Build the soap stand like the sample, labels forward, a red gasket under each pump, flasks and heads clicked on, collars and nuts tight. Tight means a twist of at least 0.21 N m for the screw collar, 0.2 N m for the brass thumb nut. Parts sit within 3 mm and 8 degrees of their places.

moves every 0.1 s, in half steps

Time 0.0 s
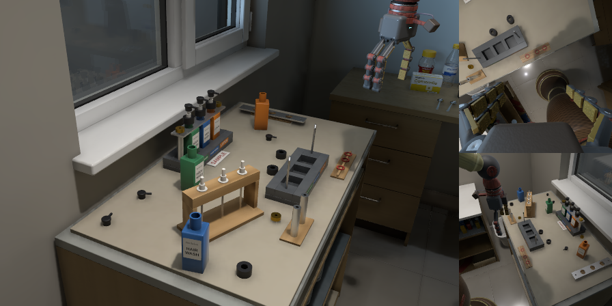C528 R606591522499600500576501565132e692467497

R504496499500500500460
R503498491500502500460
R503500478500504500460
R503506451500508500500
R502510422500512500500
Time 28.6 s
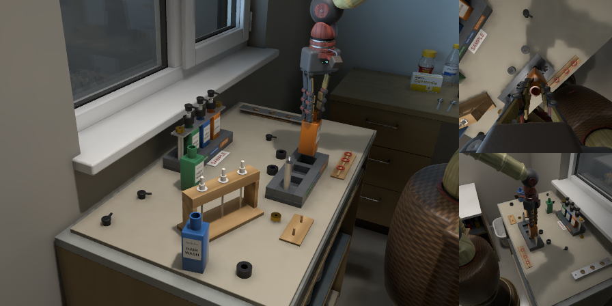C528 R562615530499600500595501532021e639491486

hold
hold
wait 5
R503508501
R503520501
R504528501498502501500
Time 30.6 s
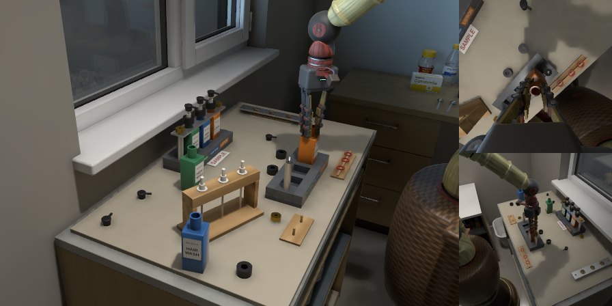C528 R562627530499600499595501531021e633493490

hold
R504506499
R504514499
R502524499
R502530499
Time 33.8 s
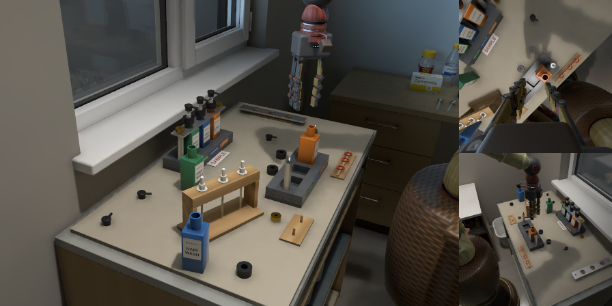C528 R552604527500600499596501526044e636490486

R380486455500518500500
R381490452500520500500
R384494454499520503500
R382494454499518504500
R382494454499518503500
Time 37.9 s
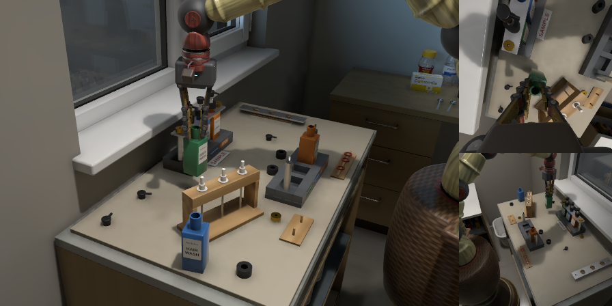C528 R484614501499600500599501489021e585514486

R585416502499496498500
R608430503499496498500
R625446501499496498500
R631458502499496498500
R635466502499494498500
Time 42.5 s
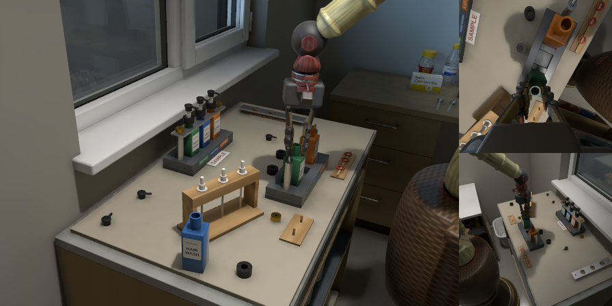C528 R547628501499600501600501498021e627494483

R504502499
R504494499
R502492499
hold
hold
R502494499498500501514
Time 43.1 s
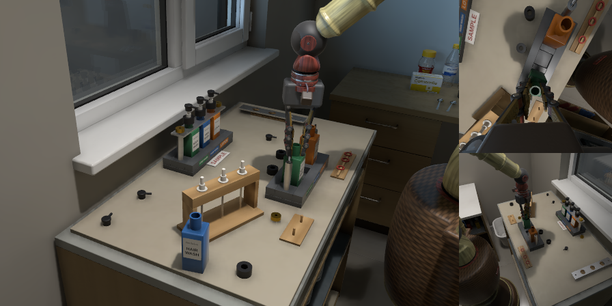C528 R547628501499600500600501498021e628494482

R502496499
Re482496504
R502496499499500498500
hold
R504498501500500500500
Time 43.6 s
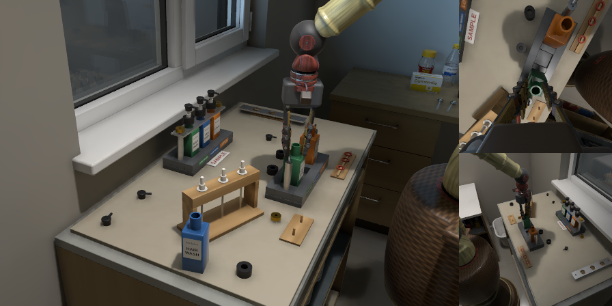C528 R547627501500600500600500498036e627493483

hold
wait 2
R502498499
hold
R504496499
R504484499
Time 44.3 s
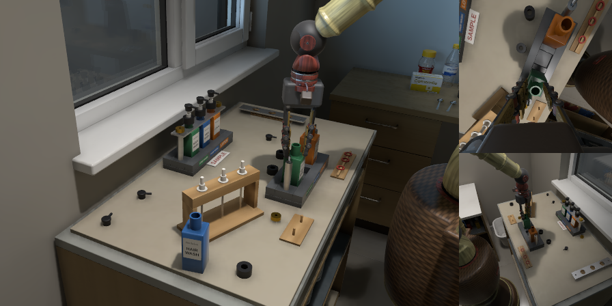C528 R547628501499600500600501498036e627493483

R502464499
R499432498
R498408492500500500508
R483404474
R464420453500498500500
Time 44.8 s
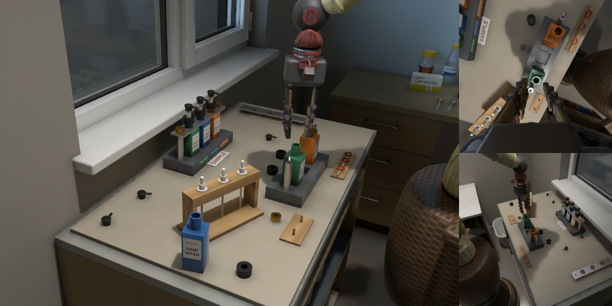C528 R545611499499600500600501498036e635490480

R442454426
R426484408499496498500
R420504398
R420508398498496501500
R422508397499496503500
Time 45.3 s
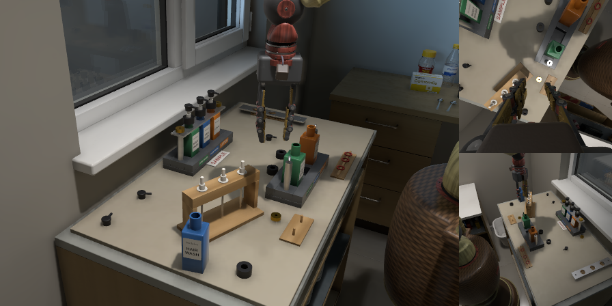C528 R527606476500600500600500501044e622493476

R422508397
R422510397499498503500
R420512398499496503500
R420510398
R420510398499496503500
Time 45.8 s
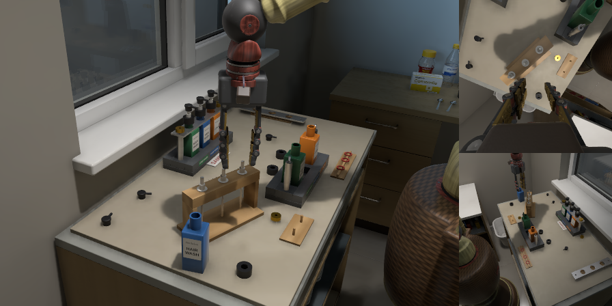C528 R506609450500600501600500503044e603502466

R423510399
R426512402499496503500
R438516419
R455520439
R475524468
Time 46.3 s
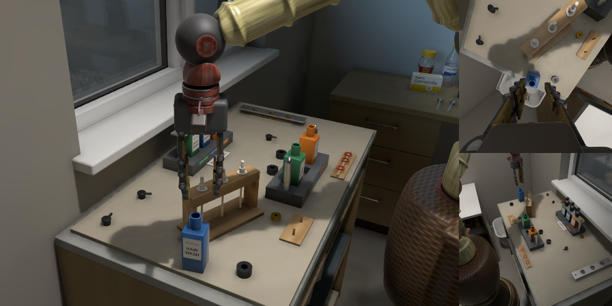C528 R488613428500600501600500506044e586514455

R492526488
R502520499
R504510501498498501500
R504504499
hold
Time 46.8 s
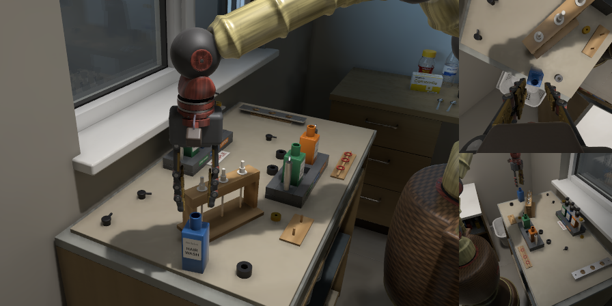C528 R487618427500600500600500507044e584517454

hold
R503496501
hold
hold
hold
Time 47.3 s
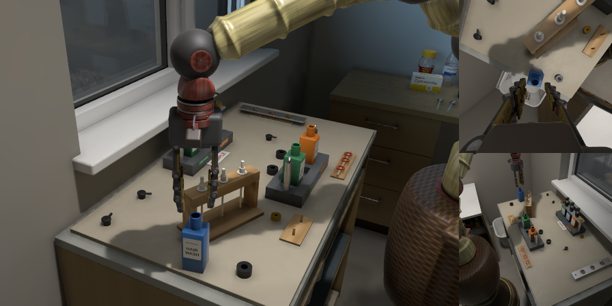C528 R487618427500600500600501507044e584517454

R503512501
R503530501
R503548501
R501550502501500502468
R503540501
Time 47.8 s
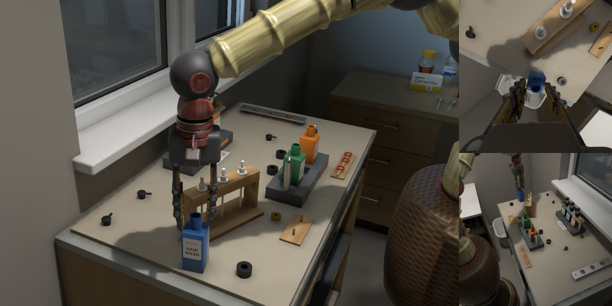C528 R486627427499600500600501507044e582519454

R504522501
R504506499
hold
hold
hold
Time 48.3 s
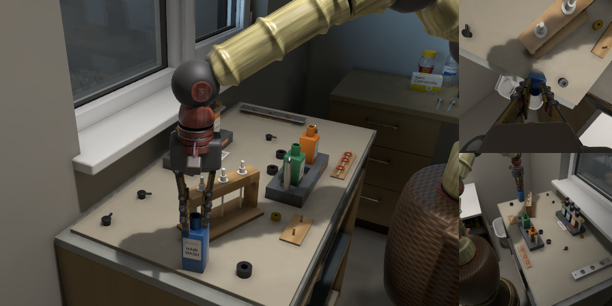C528 R487630427499600500600501507022e581520453

hold
hold
R503480501
R504460501
R504430501
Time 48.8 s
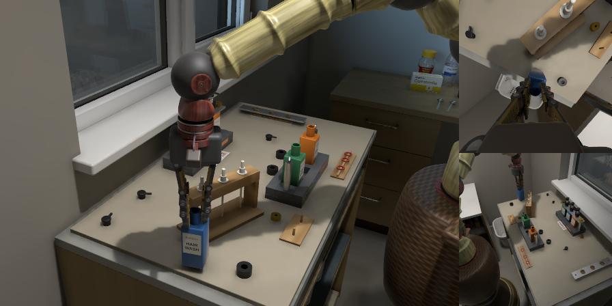C528 R487626427499600500600501507021e582519454

R508408504500498500500
R513394513500494500500
R521396525499490498500
R533400542499484498500
R546408557499476498500
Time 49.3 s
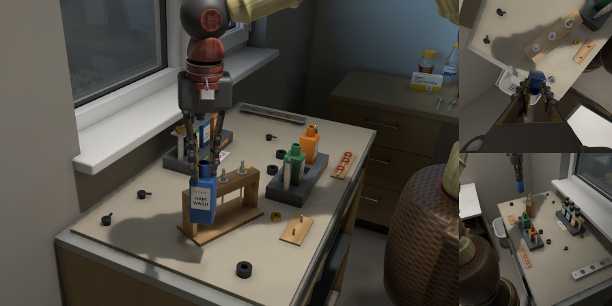C528 R491601434499600499599501516021e591510458

R560420575500468500500
R571436590502460499500
R580452602502456499500
R583462606501454497500
R583468606501454497500
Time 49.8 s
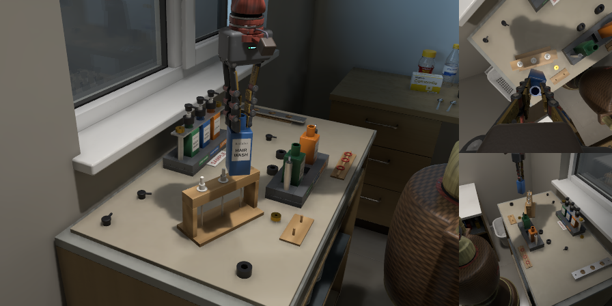C528 R510588458498600499587502550021e611496469

R583468606501452497500
R583468606502452499500
R583468606502452499500
R583468607502454499500
R583468607503454497500
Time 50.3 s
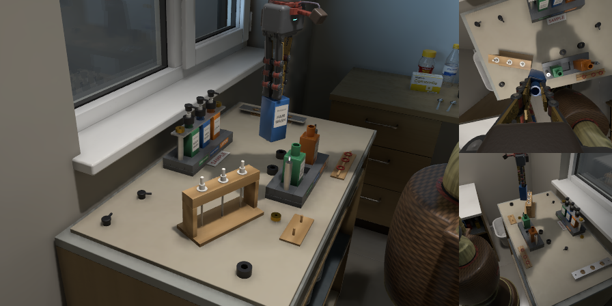C528 R531580485498600498559503581021e632489477

R581470608503454497500
R581478606501452497500
R580500604502454499500
R576528599502456499500
R561570577504466499500
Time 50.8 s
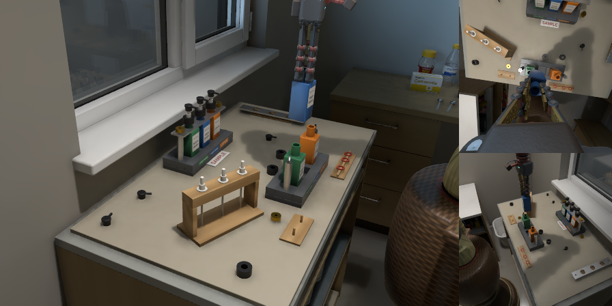C528 R550581511498600498523502597021e647487479

R541604554502476499500
R523626526
R510626511502494499500
R504608501
R504582499
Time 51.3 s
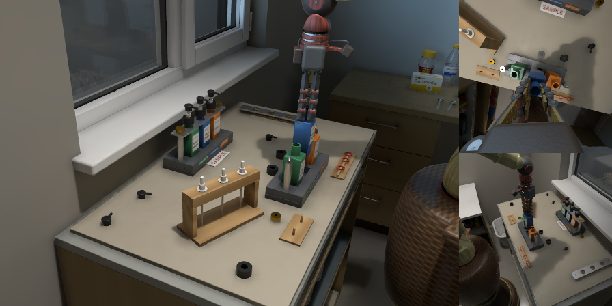C528 R554608516500600499515501599021e640490483

R504548499
R506524498
R502506499
R502500499
hold
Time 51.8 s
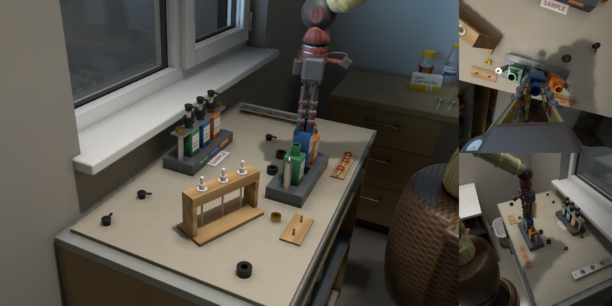C528 R554616516499600500515501599021e637491484

hold
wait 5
R504508501
R504520501
R504528501498502501500
R504528499
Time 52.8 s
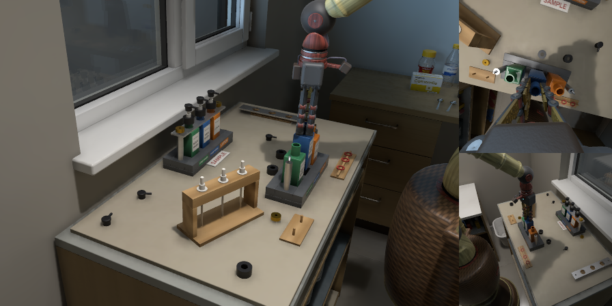C528 R554619516499600499516501599021e635492485

R504526499
R504524499
R504522499
R504522501
R504512501
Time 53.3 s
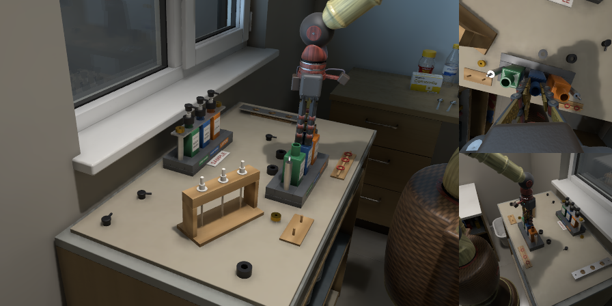C528 R554627516499600499516501599021e632493486

hold
R502500499
hold
R502500499
R502508499
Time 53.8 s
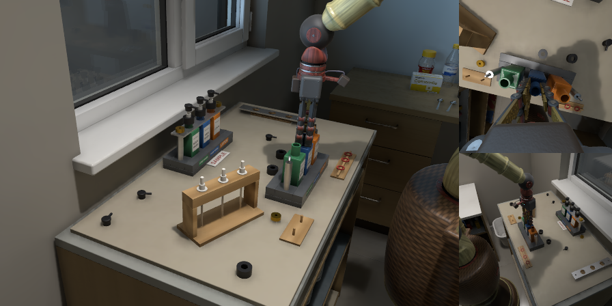C528 R554627516499600499516501599021e631493486

R504516499
R504526499
R504532499
R504534499
hold
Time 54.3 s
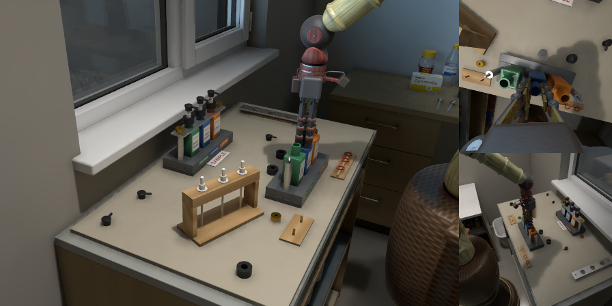C528 R554627516498600499516501599021e630494487

hold
R504522499
R502512499
R502502499
R502494499
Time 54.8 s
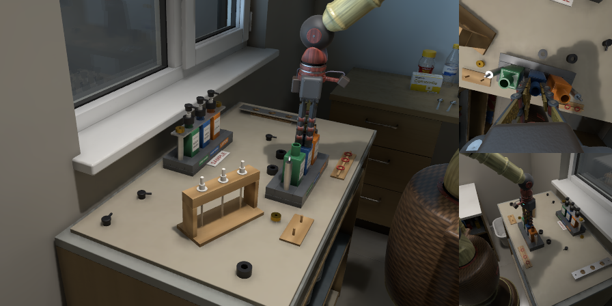C528 R554627516499600499516501599021e631494486

R502492499
hold
hold
R502494499500500500515
R502496499
hold
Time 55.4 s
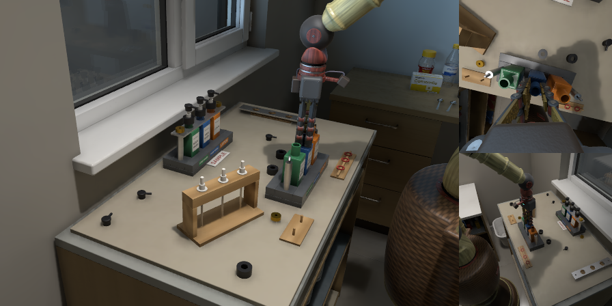C528 R554627516499600499516501599021e631493486

hold
hold
hold
hold
R504498501
hold
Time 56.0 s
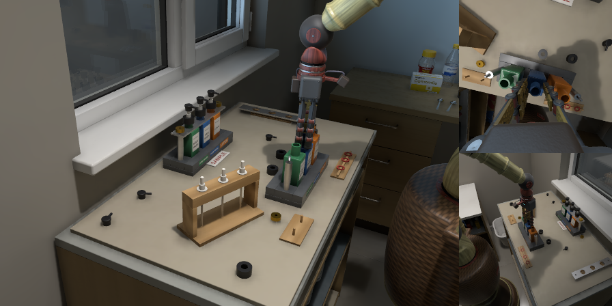C528 R554627516499600499516501599036e631493486

hold
hold
R502484499
R502464499
R503432503
R503412510500500500526
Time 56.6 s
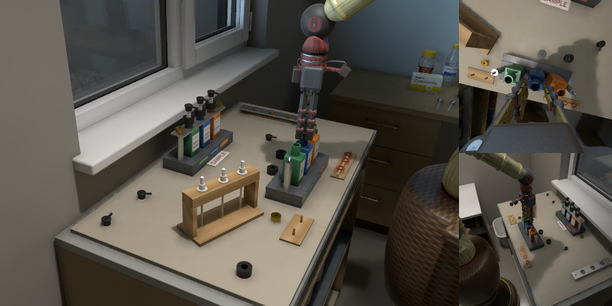C528 R554618516499600499516501599036e635492485

R500410534500502500500
R498430559500506500500
R494466592500508500500
R491498614499508498500
R490518625499510498500
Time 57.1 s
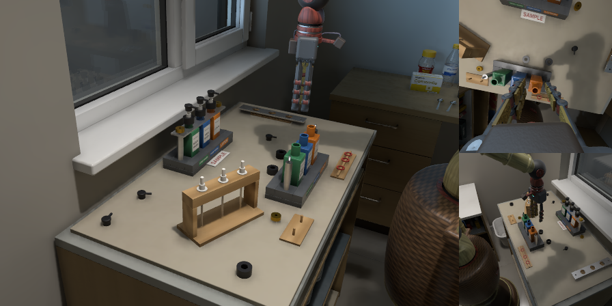C528 R553608536499600498521502598050e635491489

R493524626502510499500
R495526626503510501500
R495524626503510501500
R493526628502510499500
R493526628504510499500
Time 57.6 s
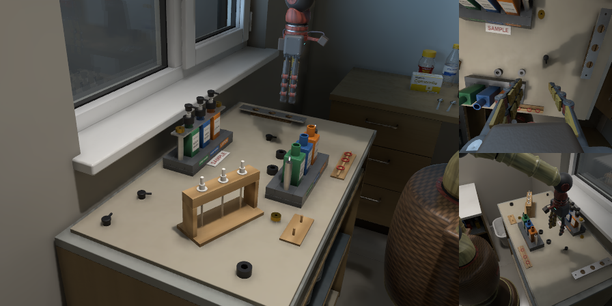C528 R550615569499600498530502595062e622498506

R493528628504510501500
R493526626503510501500
R493526626503510501500
R493526626503512501500
R493526626503512501500
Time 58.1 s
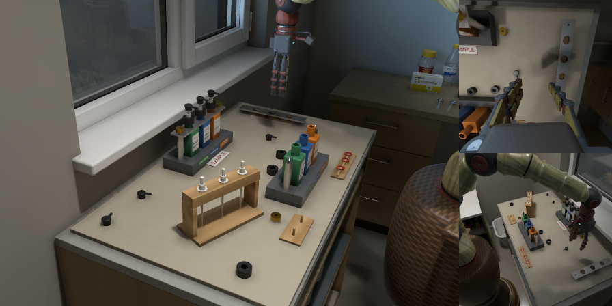C528 R548622601499600498539502592062e612511527

R493528626504510499500
R492544618504508499500
R492562604503508501500
R496578571503506501500
R500580540
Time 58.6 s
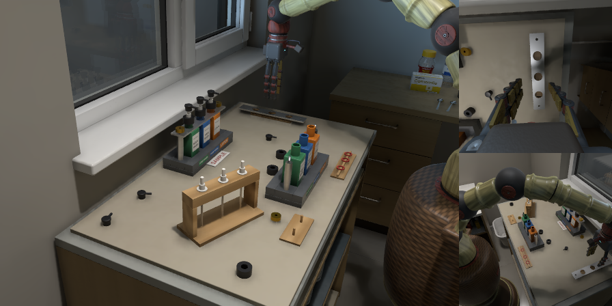C528 R546636627500600498545501589062e605530546

R500562513
R501538502
R499520498
R501512497
R502504499
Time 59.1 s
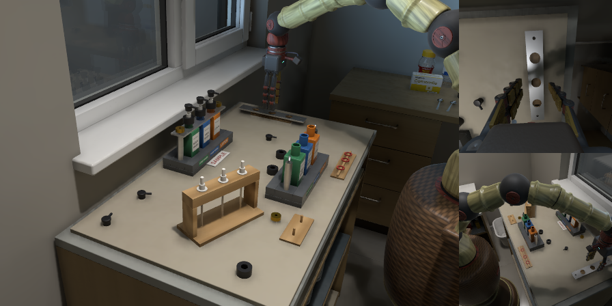C528 R546645628500600500545500589062e603535549

R502500499
hold
hold
hold
R504508499
R504518499
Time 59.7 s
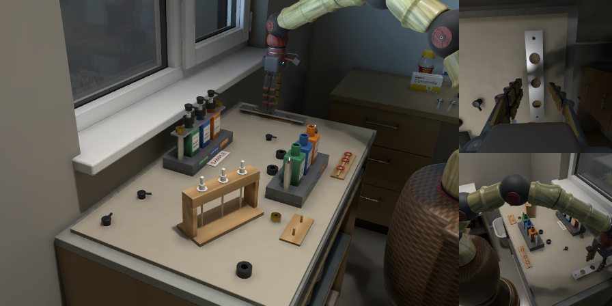C528 R546646628500600500545500589062e603535549

R504530499
R504532501500498500468
R504526499
R504514499
hold
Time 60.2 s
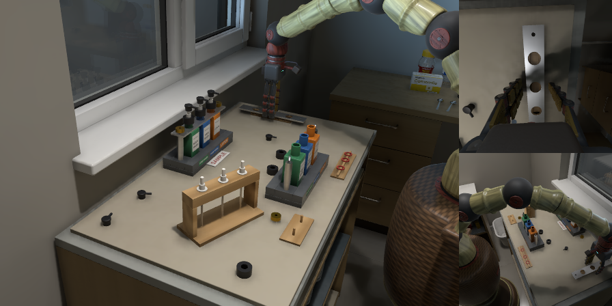C528 R546653628500600500544500590062e602538551

hold
hold
hold
hold
hold
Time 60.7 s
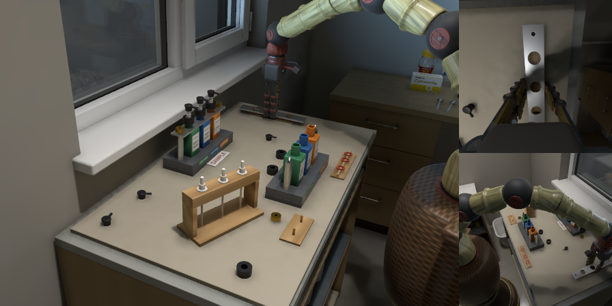C528 R546653628500600500544500590041e602538551

R502482499
R501462497501502502500
R503432489501506502500
R506412473500510500500
R505406446500520500500
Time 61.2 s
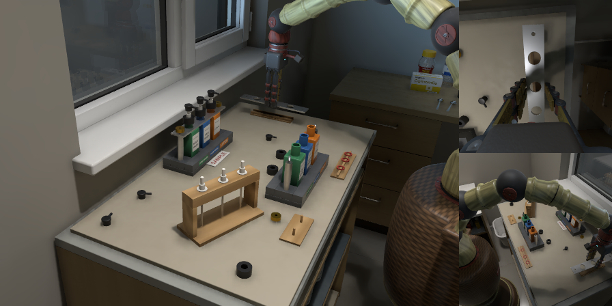C528 R547639625499600500549500587041e604531547

R508416415499534498500
R510432389499544498500
R510444377497548499500
R510454370498550501500
R511454372497552499500
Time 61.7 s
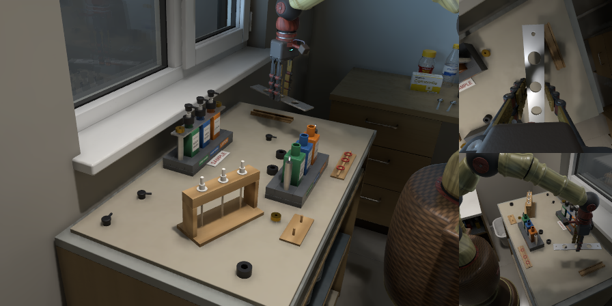C528 R549625596499600501579500561041e612512527

R513452372497552499500
R513452372497550499500
R513454372498550501500
R513454372498552501500
R513452372497552499500
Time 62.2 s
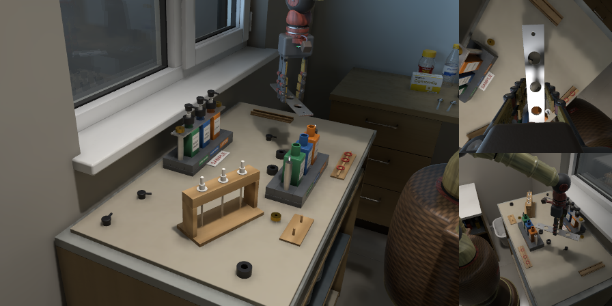C528 R551614563499600501598501520041e623498505

R513452372496552499500
R511454372496552501500
R511454372498552501500
R513454372497550499500
R512462376497548499500
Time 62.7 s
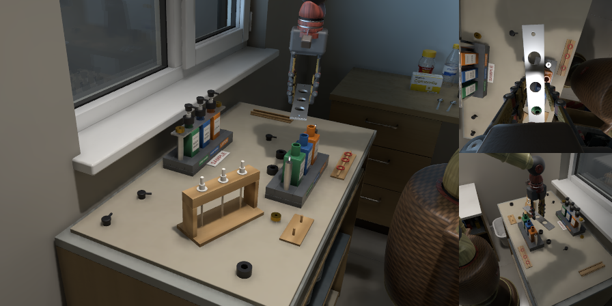C528 R554603530499600501597501475041e637491487

R510496396498542501500
R508530420498534501500
R505556452496520499500
R501562479
R503546495498502501500
